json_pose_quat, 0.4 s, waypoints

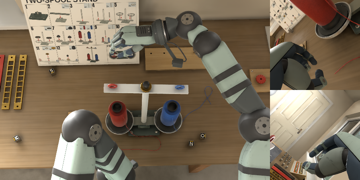R 571 85 1189, -14 62 -77, 0 78 63, 6, tips 13 26 104, 13 52 105, 5 37 63, -8 34 56. L 367 147 820, 0 0 -100, -92 -40 0, 6, tips 15 -26 90, 15 -53 91, 6 -36 62, -8 -34 55. Base. Camera 191 34 1935, 35 0 -94, -1 -100 -1
{"right": {"position": [0.571, 0.085, 1.189], "rotation": [0.067, 0.024, -0.940, -0.334], "gripper": 0.006, "thumb": [0.013, 0.026, 0.104], "index": [0.013, 0.052, 0.105], "middle": [0.005, 0.037, 0.063], "ring": [-0.008, 0.034, 0.056]}, "left": {"position": [0.367, 0.147, 0.820], "rotation": [0.001, -0.836, 0.549, -0.001], "gripper": 0.006, "thumb": [0.015, -0.026, 0.090], "index": [0.015, -0.053, 0.091], "middle": [0.006, -0.036, 0.062], "ring": [-0.008, -0.034, 0.055]}, "base": [0.000, 0.000, 0.000]}

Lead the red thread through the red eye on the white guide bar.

{"right": {"rotation": [0.068, 0.024, -0.940, -0.334]}, "left": {"position": [0.377, 0.123, 0.771], "rotation": [0.001, -0.809, 0.588, 0.002], "thumb": [0.015, -0.026, 0.091], "index": [0.015, -0.052, 0.092]}}
